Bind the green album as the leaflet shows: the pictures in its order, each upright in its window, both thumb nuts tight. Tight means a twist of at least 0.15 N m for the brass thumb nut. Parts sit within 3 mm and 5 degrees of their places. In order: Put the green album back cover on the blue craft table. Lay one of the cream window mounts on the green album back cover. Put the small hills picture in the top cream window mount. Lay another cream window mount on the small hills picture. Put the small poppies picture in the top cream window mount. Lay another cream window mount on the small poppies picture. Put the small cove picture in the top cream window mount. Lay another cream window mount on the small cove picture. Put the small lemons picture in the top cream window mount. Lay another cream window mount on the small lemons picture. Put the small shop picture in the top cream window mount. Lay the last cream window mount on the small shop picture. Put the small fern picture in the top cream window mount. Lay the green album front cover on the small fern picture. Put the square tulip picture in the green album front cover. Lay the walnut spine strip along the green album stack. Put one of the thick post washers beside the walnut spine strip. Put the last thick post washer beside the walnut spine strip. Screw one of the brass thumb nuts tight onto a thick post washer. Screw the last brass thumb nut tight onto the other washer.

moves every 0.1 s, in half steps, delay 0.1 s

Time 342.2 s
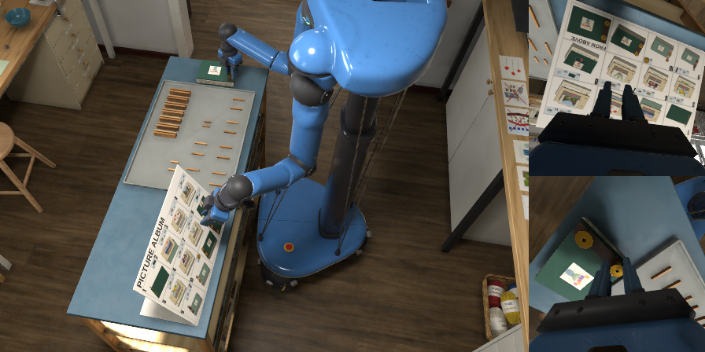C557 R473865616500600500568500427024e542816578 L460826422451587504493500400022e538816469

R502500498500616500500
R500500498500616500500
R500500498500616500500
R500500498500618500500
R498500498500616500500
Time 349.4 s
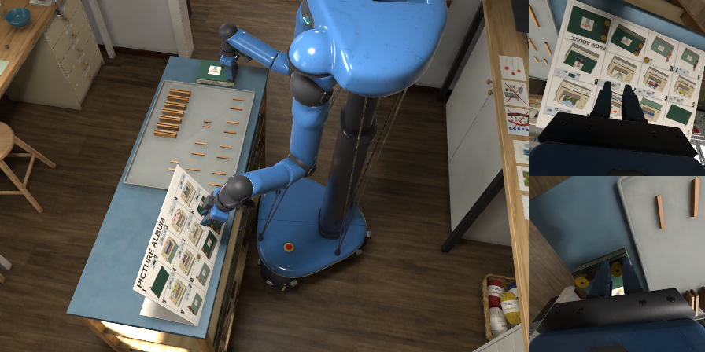C557 R473865615500600500445500416022e542816578 L460826422451587504493500400022e538816469

R498500498500616500500
R498500498500618500500
R498500500500616500500
R498500500500616500500
R498500500500618500500
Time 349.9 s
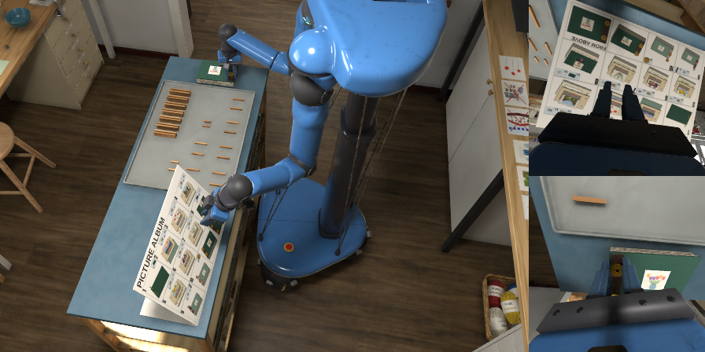C557 R472865615500600500401500512022e542816578 L460826422451587504493500400022e538816469

R498500500500616500500
R498500502500616500500
R498500502500616500500
R500500502500616500500
R500500502500616500500
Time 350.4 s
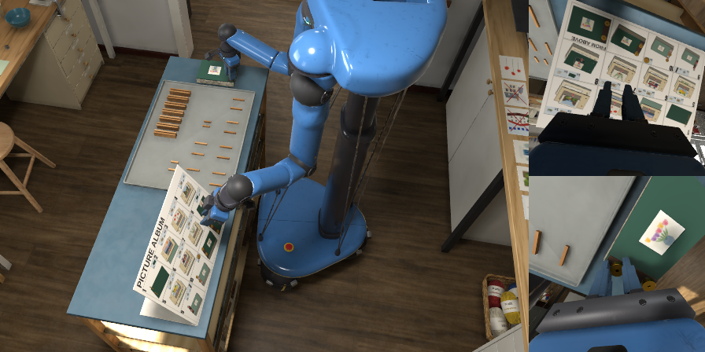C557 R472865616500600500466500594022e542816578 L460826422451587504493500400022e538816469

R500500502500608500510
R500500502500568500500
R500500500500524500500
R500500500
hold
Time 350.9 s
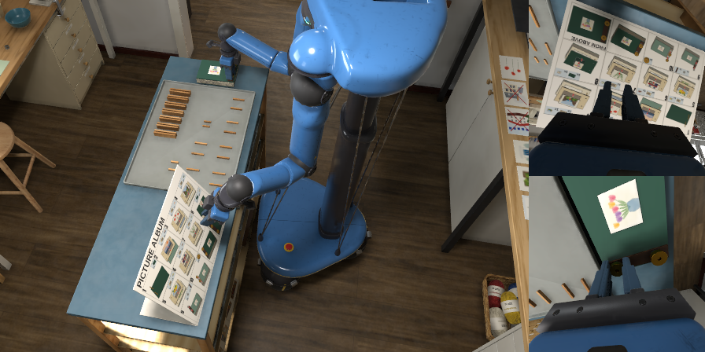C557 R472865616500600500529500596029e542816578 L460826422451587504493500400022e538816469

hold
hold
hold
R500500498500452500500
R500500498500402500500
R502500498500386500500
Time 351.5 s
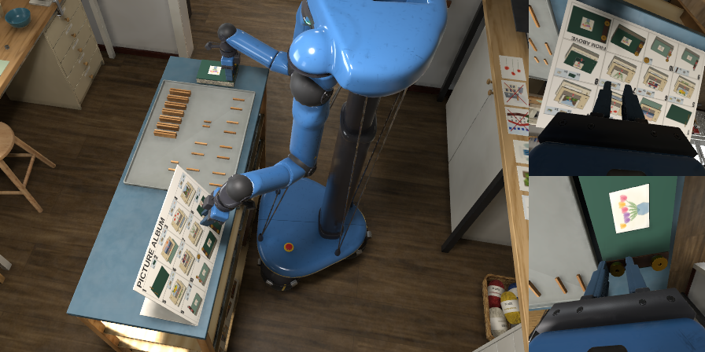C557 R471865616500600500504500600032e542816578 L460826422451587504493500400022e538816469

R502498498500386500500
R502498498500386500500
R502500498500386500500
R502500498500386500500
R502500498500386500500
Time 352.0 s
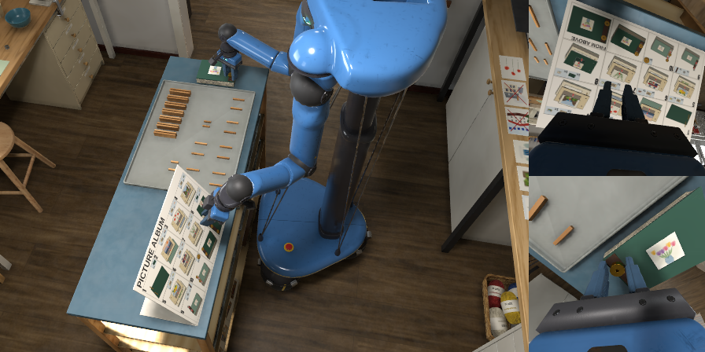C557 R472865615500600500413500550032e542816578 L460826422451587504493500400022e538816469

R504500500500386500500
R504500500500386500500
R502500502500386498500
R502500502500386498500
R502498502500386500500
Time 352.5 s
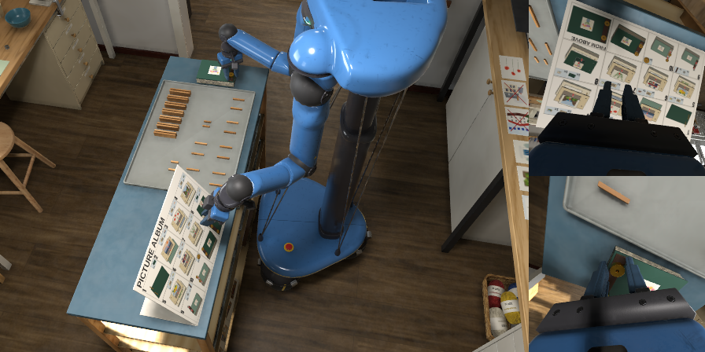C557 R473865615500600500422500437032e542816578 L460826422451587504493500400022e538816469

R502498502500386500500
R500500502500386500500
R500500504500384500500
R500500504500384500500
R500500502500394500468
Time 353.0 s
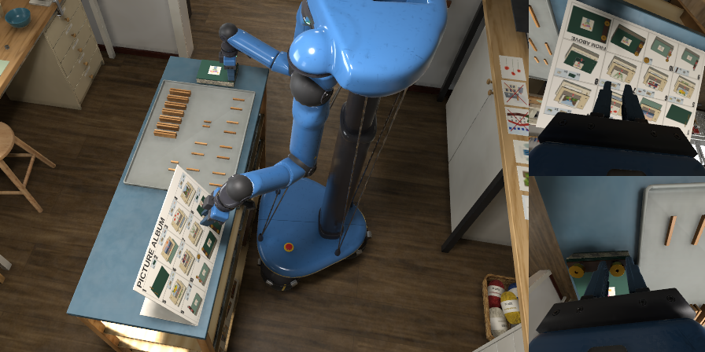C557 R473865616500600500509500400032e542816578 L460826422451587504493500400022e538816469

R500500500500434500500
hold
hold
R500500500500508500500
R500500500500544500500
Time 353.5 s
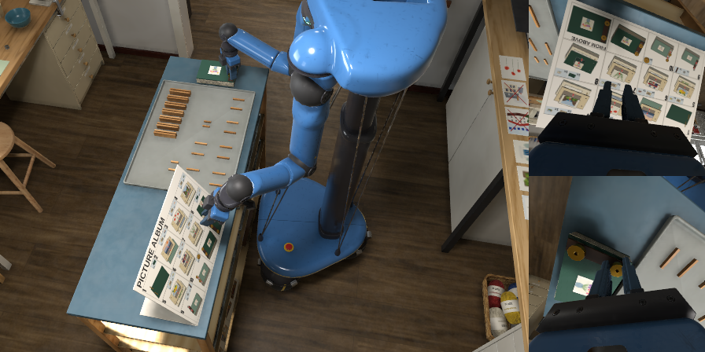C557 R473865616500600500546500411022e542816578 L460826422451587504493500400022e538816469

R502500498500584500500
R500502498500602500500
R500502498500604500500
R500504498500606500500
R500504498500606500500
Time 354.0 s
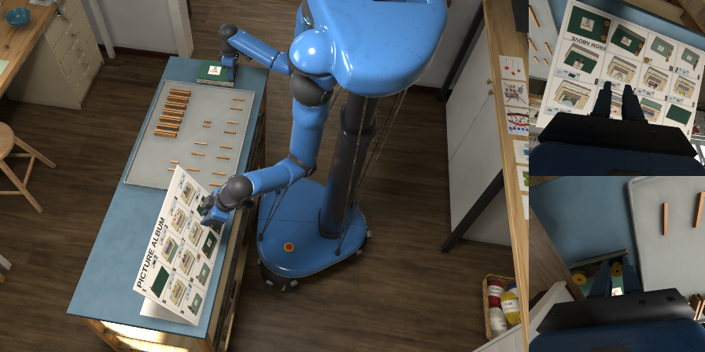C557 R473865616500600500467500406022e543816578 L460826422451587504493500400022e538816469

R500506498500606500500
R498506498500604500500
R498508498500604500500
R498508500500602500500
R498508500500590500500
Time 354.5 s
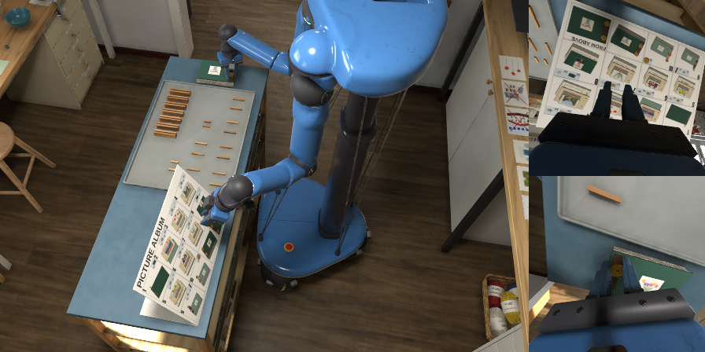C557 R472865615500600500401500486022e542816578 L461826422450587504493500400022e538816469

R500508500500572500500
R500508500500542500500
hold
hold
hold
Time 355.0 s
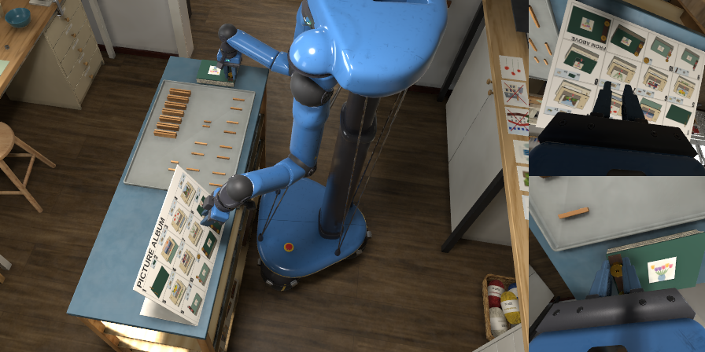C557 R472866615500600500402500520022e542816578 L461826422451587504493500400022e538816469

R500508500500530500500
R500508500500554500500
R500508500500538500500
R500508500498514500500
hold
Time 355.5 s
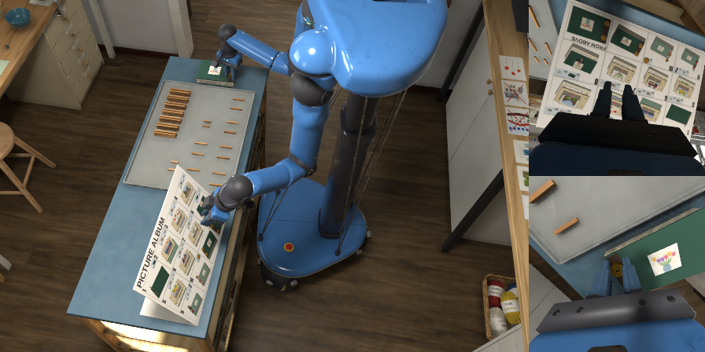C557 R472866615500600500410500545022e542816578 L461826422450587504493500400022e538816469

hold
R500508500500530500500
R500508500500554500500
R500508500500538500500
R500508500500514500500
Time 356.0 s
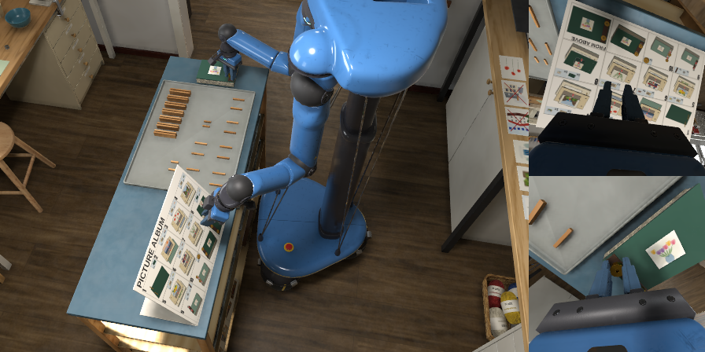C557 R472866615500600500424500565022e542816578 L461826422450587504493500400022e538816469

hold
hold
R500508502500530500500
R500508502500554500500
R500508502500542500500
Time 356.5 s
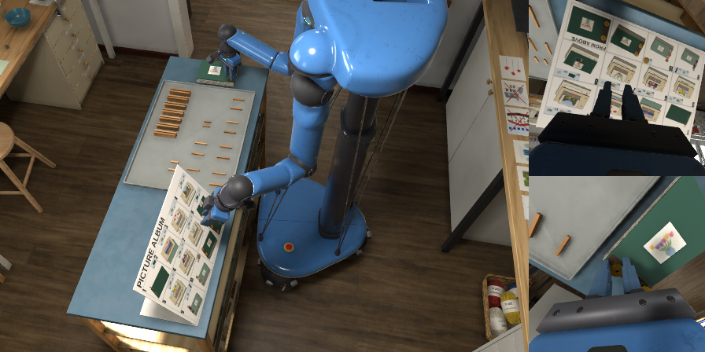C557 R472866615500600500439499579022e542816578 L461826422450587504493500400022e538816469

hold
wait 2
R500504500500502500518
R500500500
R500498500
hold
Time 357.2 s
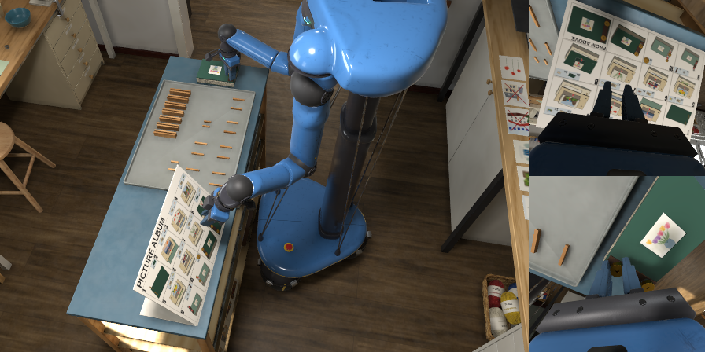C557 R472866615500600500445500584022e542816578 L460826422451587504493500400022e538816469

hold
hold
hold
hold
hold
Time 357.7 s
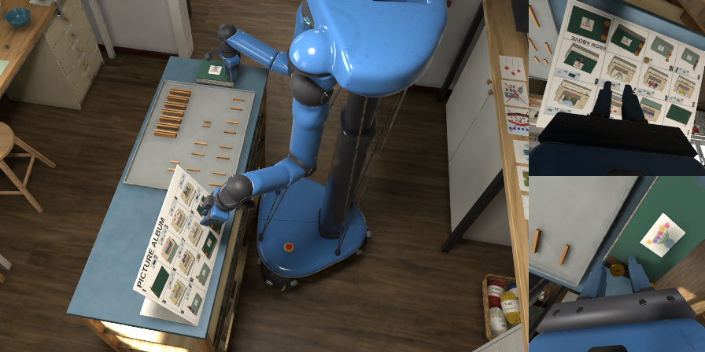C557 R471865615500600500445499584040e542816578 L460826422451587504493500400022e538816469

hold
R502476500
R506450498500500502540
R517438491502500506540
R529434486505500510540
R538426479509500517540
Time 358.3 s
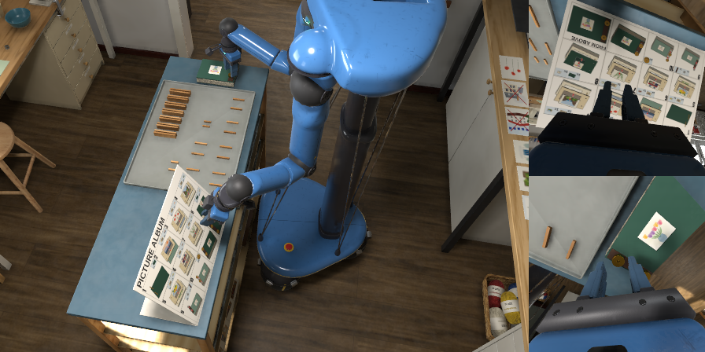C557 R473856615497600501445497584040e544816577 L460826422451587504493500400022e538816469

R544422476512500521540
R540434479509500517531
R529454486507500511500
R513478493
R502494498
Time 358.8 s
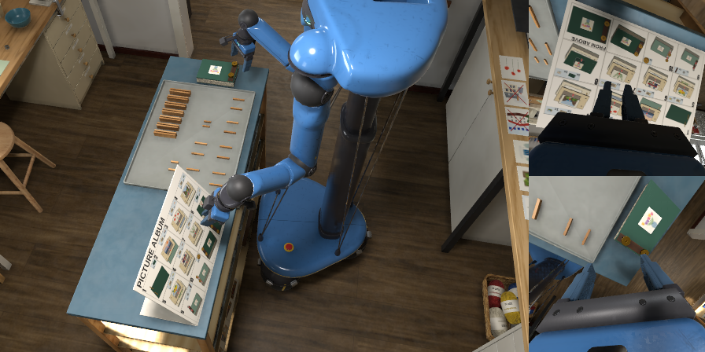C557 R483838609482598510447482583080e558815569 L461826422450587504493500400022e538816469

hold
hold
hold
hold
hold
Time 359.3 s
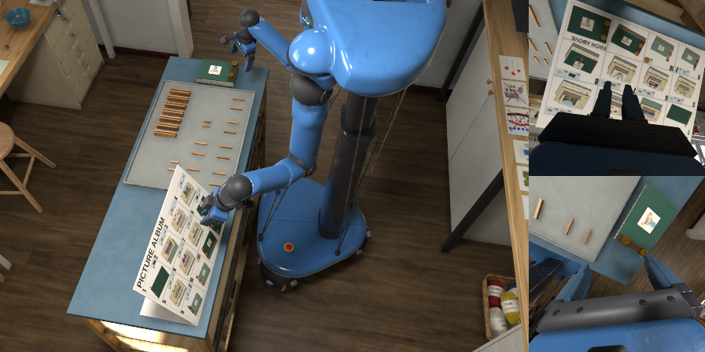C557 R483838609482598510447482583094e558815569 L460826422451587504493500400022e538816469

hold
hold
hold
hold
hold
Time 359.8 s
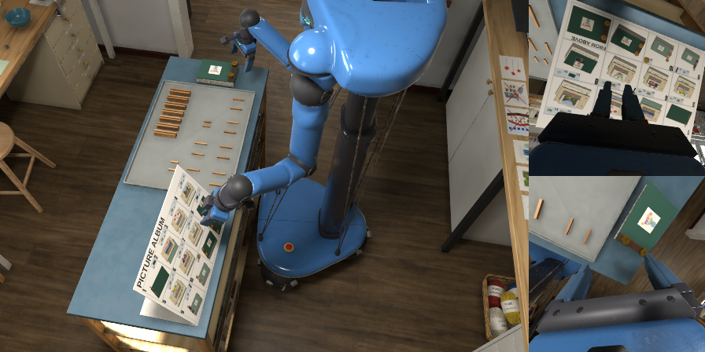C557 R483838609482598510447482583094e558815569 L460826422451587504493500400022e538816469

hold
hold
hold
hold
hold
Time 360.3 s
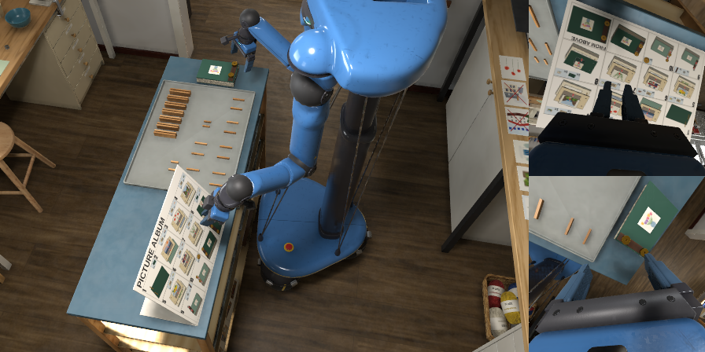C557 R483838609482598510447482583094e558815569 L460826422451587504493500400022e538816469

hold
hold
hold
hold
hold
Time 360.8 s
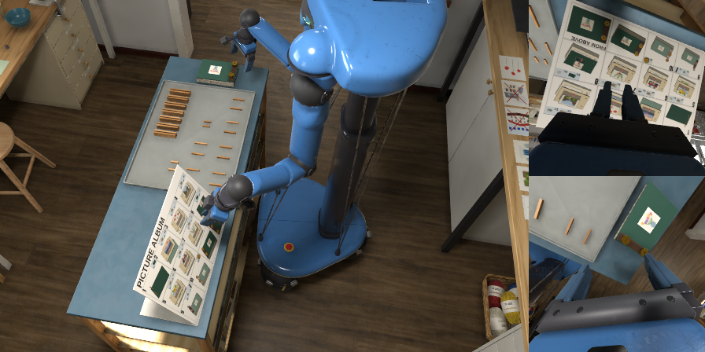C557 R483838609482598510447482583094e558815569 L460826422451587504493500400022e538816469

done
